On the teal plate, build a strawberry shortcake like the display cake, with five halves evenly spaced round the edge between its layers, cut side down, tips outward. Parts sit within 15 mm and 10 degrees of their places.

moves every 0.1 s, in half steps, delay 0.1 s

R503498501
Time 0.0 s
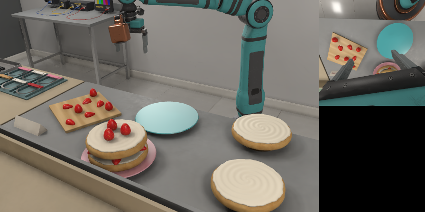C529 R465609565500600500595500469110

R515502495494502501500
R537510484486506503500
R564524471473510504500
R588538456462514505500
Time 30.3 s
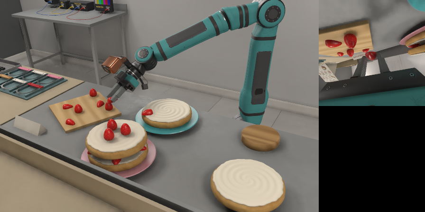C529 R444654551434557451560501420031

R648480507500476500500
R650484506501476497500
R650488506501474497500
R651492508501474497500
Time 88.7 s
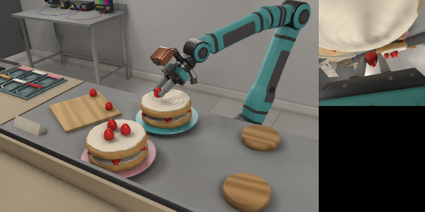C529 R491644531430558458552501415034

hold
R502508499500498500500
hold
hold
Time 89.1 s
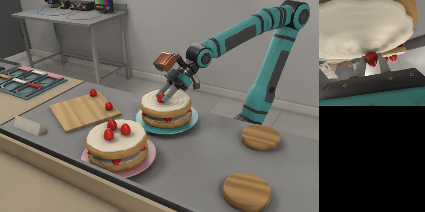C529 R492647530431558457553501415034

hold
R501498502500500500510
hold
hold
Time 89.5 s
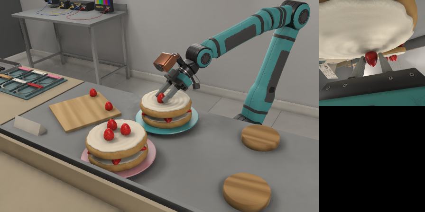C529 R492647530431558457553501415044

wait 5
R498500501
hold
hold
R497470504
R490440507500502500500
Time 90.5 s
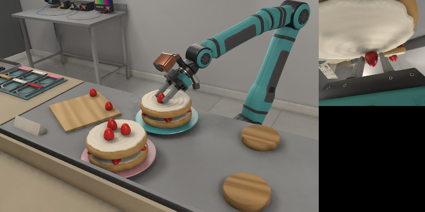C529 R492647530431558457553501415044

R462418519500504500500
R433418531500508500500
R402444546500512500500
R381476557500514500500
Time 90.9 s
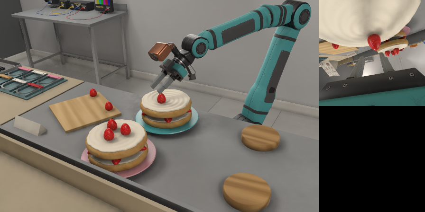C529 R484635534430559460550500413044

R372502566498516501500
R368518572498516501500
R371524577501516502500
R375530585501518502500
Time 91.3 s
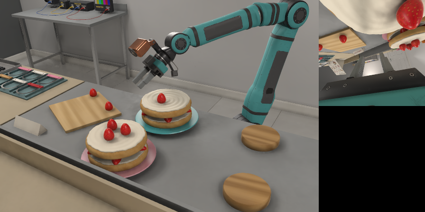C529 R464637544427559465543500410044

R377530590501518502500
R382532594500518500500
R386534599500518500500
R391536603500518500500
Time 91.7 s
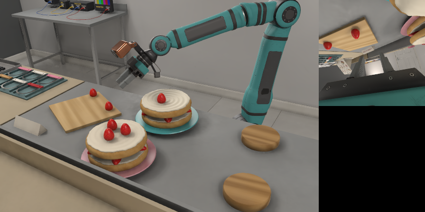C529 R445642558424559472535500406044

R398538609501516502500
R401538612501516502500
R408538615501516502500
R413540617501518502500
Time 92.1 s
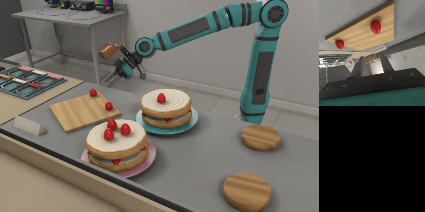C529 R429648575422559478527500404044

R417542621501518502500
R423542619501516502500
R431544604500514500500
R443546582500510500500
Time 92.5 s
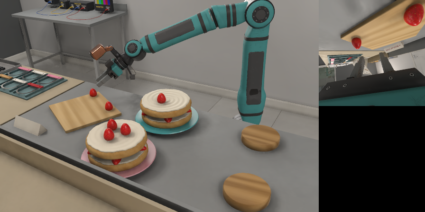C529 R416654593420558485519500402044

R463536552
R482520527
hold
hold
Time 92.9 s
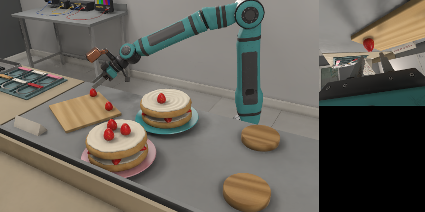C529 R411659599420558487516500401044

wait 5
R503496501
R504496500
hold
hold
hold
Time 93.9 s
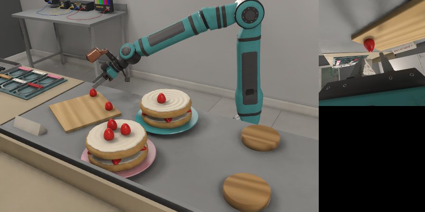C529 R411659599420558487516500401044

hold
R494512501500502500500
R487528500
R481544498
R481550498
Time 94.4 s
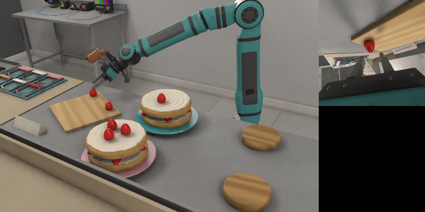C529 R410662599420558487515500401044

R488546499
R494538501
R498524501
hold
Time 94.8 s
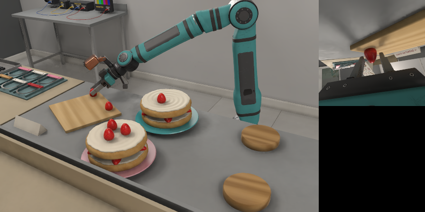C529 R408669599420558488515500401044

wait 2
R503498501
hold
R503498501502500499497
hold
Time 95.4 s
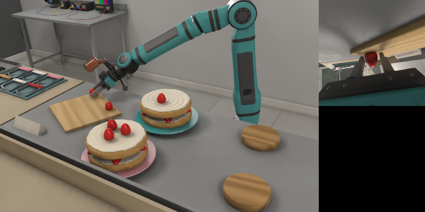C529 R408670599420558488515500401044

R503496501500500500497
hold
R501496502500500500497
hold
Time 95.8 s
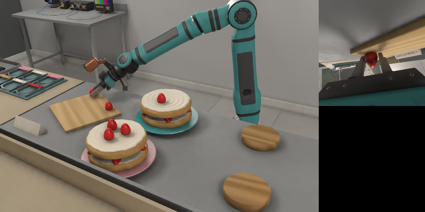C529 R408670598420559488515500401035

R501498502500500500497
hold
R503494501
R503480501
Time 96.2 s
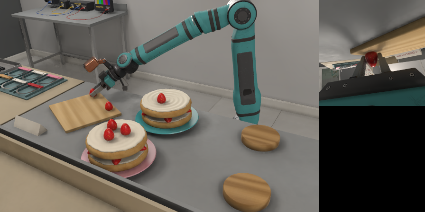C529 R408670599420559488515500401034

R503464501
R503452501
R503452501501500502497
R503464501501500502496
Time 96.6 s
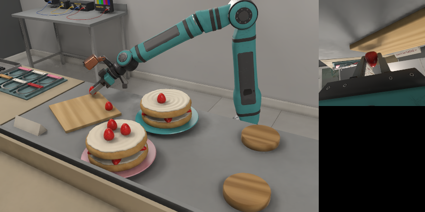C529 R408666598420559488515500401033

R503478501500500500508
hold
hold
hold
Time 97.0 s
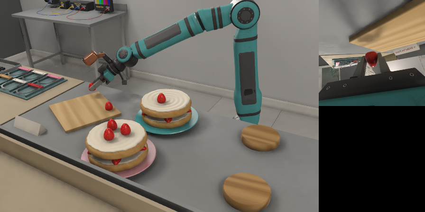C529 R408662598420559488515500401033

hold
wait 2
R523482488501498502500
R547466472501496502500
R580450454500492500500
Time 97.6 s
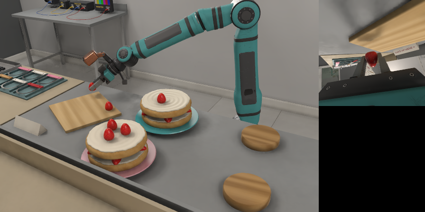C529 R410661597420559488516501401033

R601444439500490500500
R617446431500488500500
R624448425500488500500
R627452423499488498500
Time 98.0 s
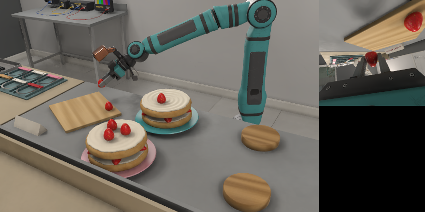C529 R426653587421558483521501402033

R627454423497486499500
R631458422499486498500
R631460422500486500500
R633464421500486500500
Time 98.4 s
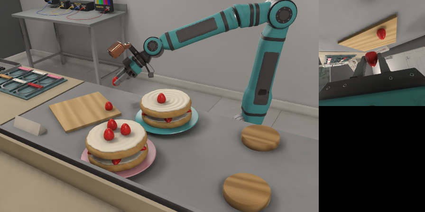C529 R446646574422559478528501404033

R633468421500486500500
R633472421499486498500
R633476421499486498500
R633480421497486499500
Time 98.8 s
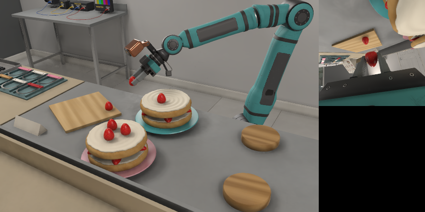C529 R466642561424559473535501406033

R633484421497486499500
R627498423500486500500
R616514429500488500500
R584534449500490500500
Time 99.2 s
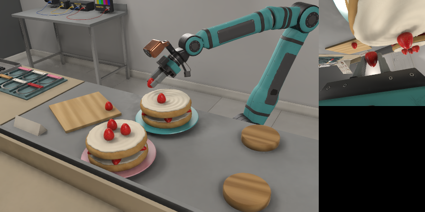C529 R486641549426559468541501409033

R548544472
R521538488
R506524495
hold
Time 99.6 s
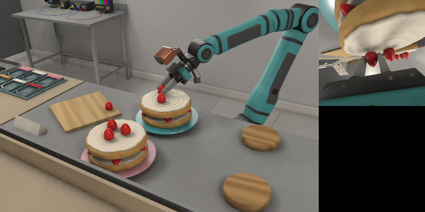C529 R492647545427558465543501410033

hold
hold
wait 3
R496500502
hold
